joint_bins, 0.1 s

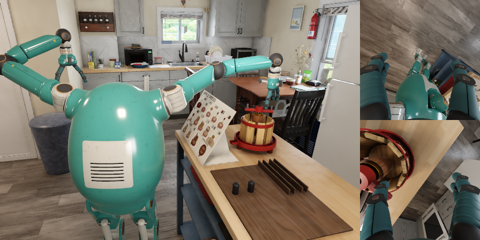R joints 109 63 97 58 85 95 122, 277 -771 235, 12 -9 -99, 76 -64 15, 126, tips 0 -75 146, 12 74 147, -12 74 147. L joints 124 99 -73 115 -55 110 0, 323 323 339, 0 0 -100, 64 -77 0, 126, tips 0 75 145, 12 -74 147, -12 -74 147. Torso joints 466. Base. Camera -942 -246 605, 93 -2 -36, -2 -100 1

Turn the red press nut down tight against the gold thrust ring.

130 122 125 149 126 128 113 255 128 128 128 128 128 128 128 128 128 128 128 128 128 128 128 128 255 128 128 128 128 128 128 128 128 128 128 128 128 128
